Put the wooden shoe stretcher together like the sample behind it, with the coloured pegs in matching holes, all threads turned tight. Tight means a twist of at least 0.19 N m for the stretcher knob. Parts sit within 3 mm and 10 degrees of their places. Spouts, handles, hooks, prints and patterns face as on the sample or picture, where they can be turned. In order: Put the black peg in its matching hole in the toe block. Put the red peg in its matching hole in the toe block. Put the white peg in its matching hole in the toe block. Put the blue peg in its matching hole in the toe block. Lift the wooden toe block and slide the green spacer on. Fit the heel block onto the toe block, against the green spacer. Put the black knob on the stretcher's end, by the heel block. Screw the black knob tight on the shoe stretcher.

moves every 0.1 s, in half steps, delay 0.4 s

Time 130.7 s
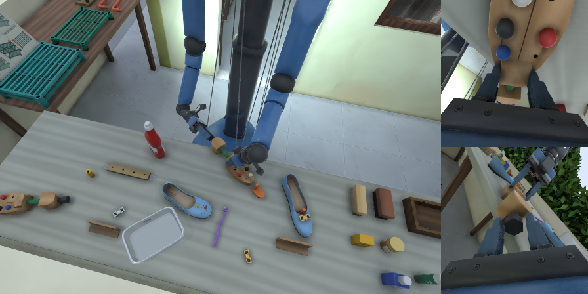C558 R500734406564500423465411470040e479667490 L524731376471589535423499436048e570662429

R500498500434500580500
R500500500432500581500
R500500500432500581500
R500500500437500574500
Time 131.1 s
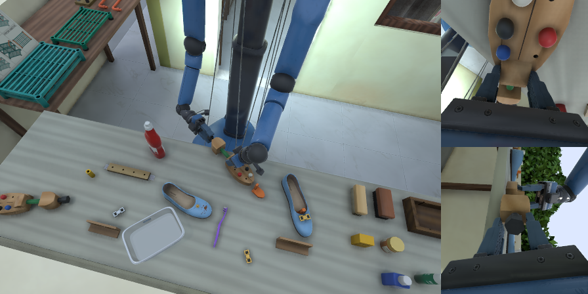C558 R500735406564500423525406521040e478667490 L524731376471589535423499436048e570662429

R501500502461500547500
hold
hold
R500500500500500500460
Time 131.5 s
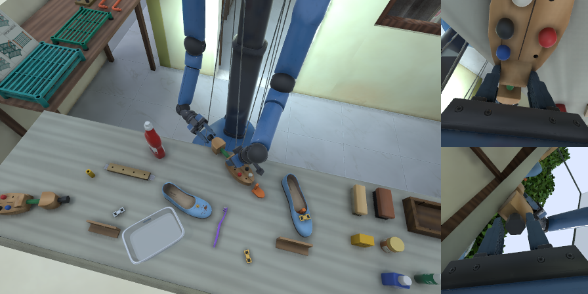C558 R499734406564500423570458558040e479667490 L524731376471589535423499436048e570662429

hold
hold
R500498500
hold
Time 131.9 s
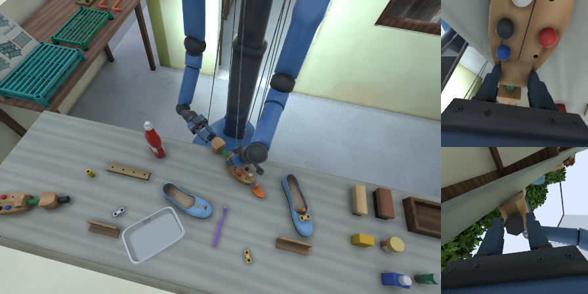C558 R500735406564500423576484563040e479667490 L524731376471589535423499436048e570662429

hold
hold
hold
R500500500527500467500
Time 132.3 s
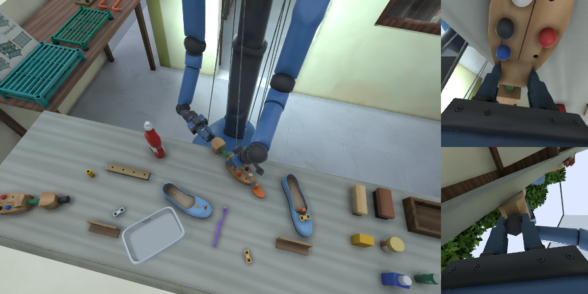C558 R500735406564500423576484563027e479667490 L524731376471589535423499436048e570662429

R500500500552500435500
R500500500559500428500
R500498500561500427500
R500498500563500426500
R500500500561500427500
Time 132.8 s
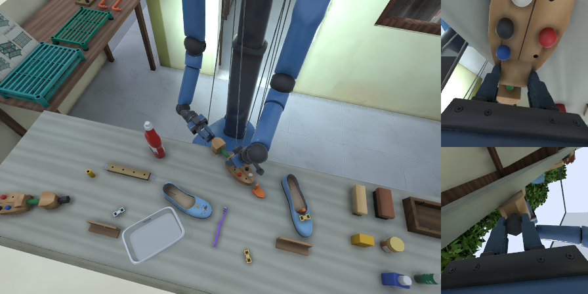C558 R500735406564500423573471561027e479667490 L524731376471589535423499436048e570662429

R500500500561502427500
R500500500561502427500
R500500500561500427500
R499500498563500426500
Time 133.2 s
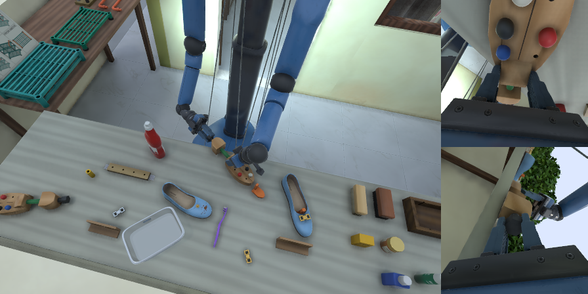C558 R500734406565500424540415533027e479667490 L524731376470589535423499436048e570662429

R500500500563502426500
R500500500561502427500
R499502498561500427500
R499502498560500430500
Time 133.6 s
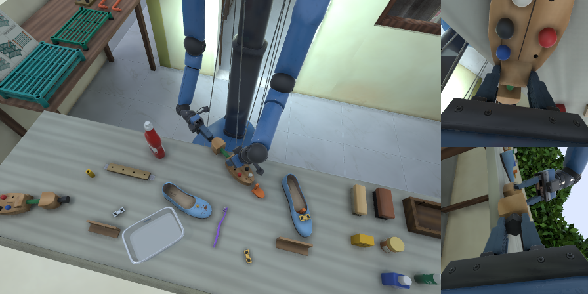C558 R500734406565500424486402489027e478667490 L524731376471589535423499436048e570662429

R500500500552502440500
R500500500544502450500
R500502500538500455500
R500502500538500458500
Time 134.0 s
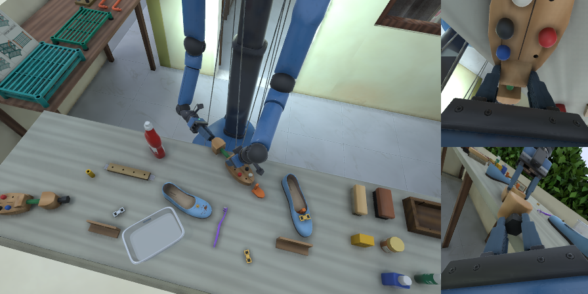C558 R500734406565499424439439449027e478667489 L524731376471589534423499436048e570662429

R500502500538500458500
R500502500539500457500
R500502500539500457500
R500502500539500457500
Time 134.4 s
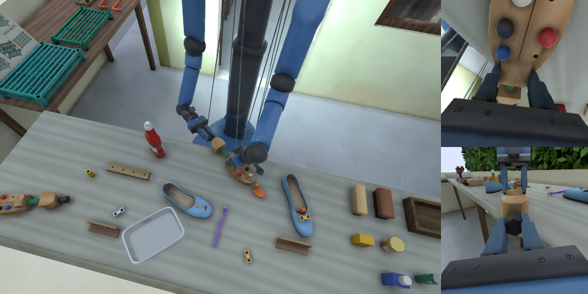C558 R500734406564499423424489436027e478667489 L524731376471589535423499436048e570662429

R500502500539500457500
R500502500538500458500
R500502500538500458500
R500500500538500455500
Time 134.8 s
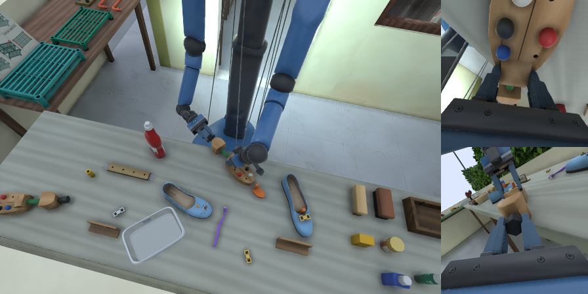C558 R500734406564499423428533439027e478667489 L524731376471589535423500436048e570662429

R500500500538500455500
R501500502538500458500
R501500502538498458500
R500502500538498455500
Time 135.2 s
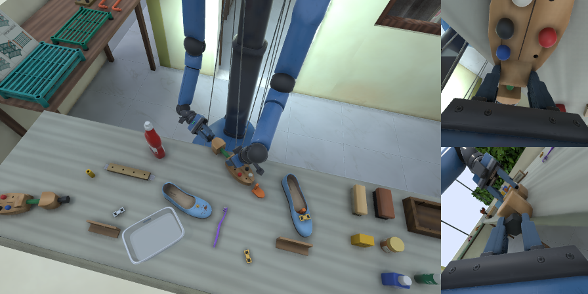C558 R500734406564499423445570454027e478667489 L524731376471589535423500436048e570662429

R500502500538498455500
R501500502537500456500
R501500502538500458500
R500500500537498456500
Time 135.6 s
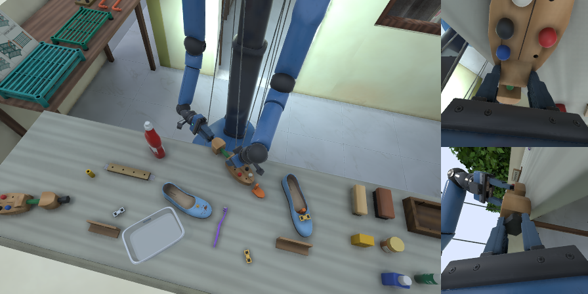C558 R500734406564500423474594478027e479667490 L524731376471589535423500436048e570662429

R500500500537498456500
R500500500538498455500
R501500502538500455500
R501500502534500460500
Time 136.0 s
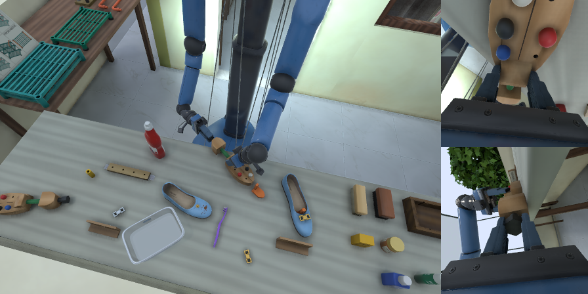C558 R500734406564500423507600506027e479667490 L524731376471589535423500436048e570662429

R500500500520498476500
R500500500508498490500
hold
hold
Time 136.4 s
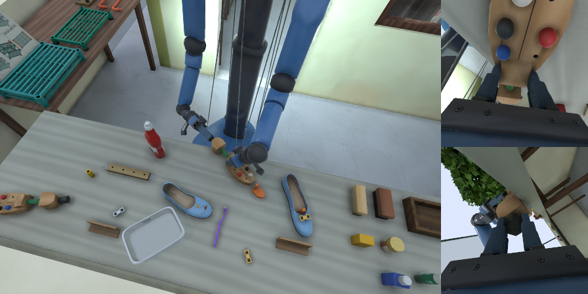C558 R500734406564500423540586533027e479667490 L525731376471589535423500436048e570662429

R500500500500500500513
hold
hold
hold
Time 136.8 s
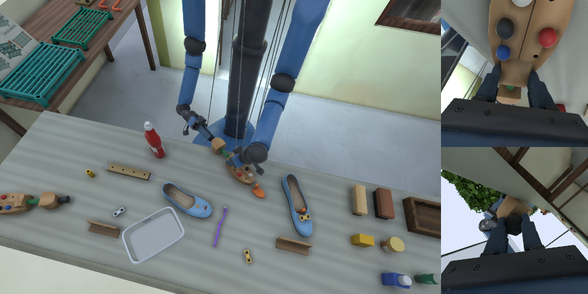C558 R500734406564500423549577540027e479667490 L524731376471589535423500436048e570662429

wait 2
R500498500496500505500
R500498500471500534500
R501500502446500566500
R501500502435500577500
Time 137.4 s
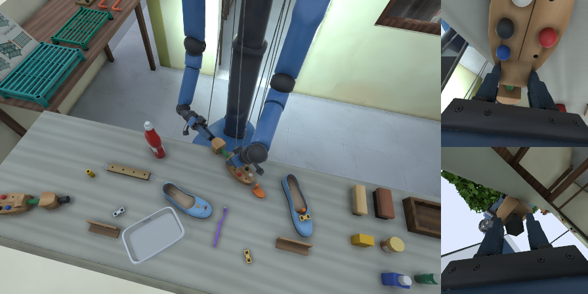C558 R500735406564500423549577541040e478667490 L524731376471589535423499436048e570662429

R500500500432498581500
R500500500432500581500
R500500500432500581500
R500500500434500580500
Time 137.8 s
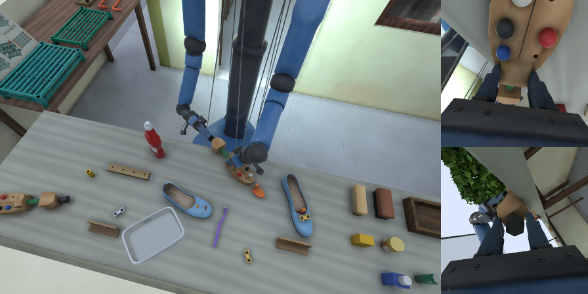C558 R500734406564500423526594522040e479667490 L524731376471589535423499437048e570662429

R500498500434500580500
R500498500432500581500
R500500500432500581500
R500500500432500581500
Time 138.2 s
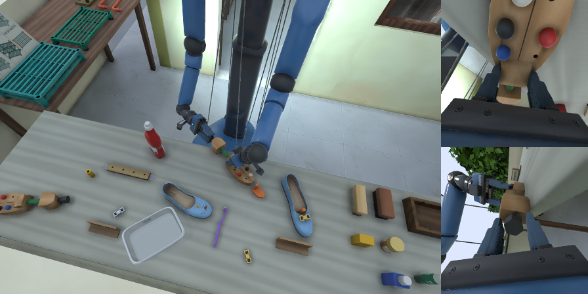C558 R500735406564500423466590472040e478667490 L524731376471589535423500436048e570662429

R501500502432498581500
R501500502432498581500
R500500500434500580500
R502500499433500578500
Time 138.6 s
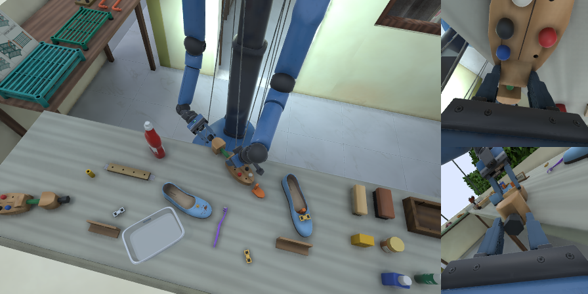C558 R500734406564500423427531439040e479667490 L524731376471589535423499436048e570662429

R502498499432500581500
R500498500432500581500
R500500500432500581500
R500500500432500581500
